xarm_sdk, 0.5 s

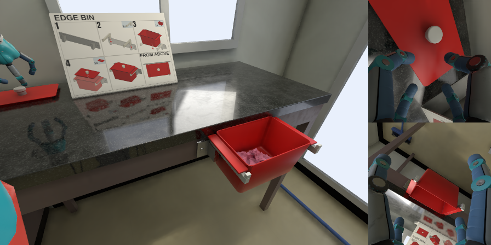R 509 -163 965, 36 39 -85, -74 68 0, 126, tips 0 -73 123, 72 0 123, 0 72 123, -72 0 123. L 201 821 954, 15 43 -89, -3 90 43, 59, tips 0 36 123, 36 0 123, 0 -36 123, -36 0 123. Base. Head 40 34. Camera 144 57 1131, 63 53 -56, 64 -77 0
right.set_servo_cartesian([509.2, -163.1, 964.7, 180.0, 31.8, -132.6])
right.set_gripper_position(850)
right.move_thumb(0.0, -72.6, 123.2)
right.move_index(72.4, 0.0, 123.3)
right.move_middle(0.0, 72.4, 123.3)
right.move_ring(-72.4, 0.0, 123.3)
left.set_servo_cartesian([200.9, 820.7, 954.1, 154.3, 8.6, 178.0])
left.set_gripper_position(398)
left.move_thumb(0.0, 36.3, 123.2)
left.move_index(36.3, 0.0, 122.9)
left.move_middle(0.0, -36.2, 122.8)
left.move_ring(-36.1, 0.0, 122.9)
base.move(0.0, 0.0, 0.0)
head.move(40.0, 34.1)

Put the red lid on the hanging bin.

right.set_servo_cartesian([509.1, -163.1, 964.7, 180.0, 31.7, -132.6])
right.move_index(72.3, 0.0, 123.3)
right.move_ring(-72.3, 0.0, 123.3)
left.set_servo_cartesian([180.4, 870.4, 955.2, 164.2, 16.0, 186.0])
left.set_gripper_position(399)
left.move_thumb(0.0, 36.5, 123.3)
left.move_middle(0.0, -36.6, 122.9)
left.move_ring(-36.4, 0.0, 123.0)
base.move(-0.2, 0.0, 0.0)
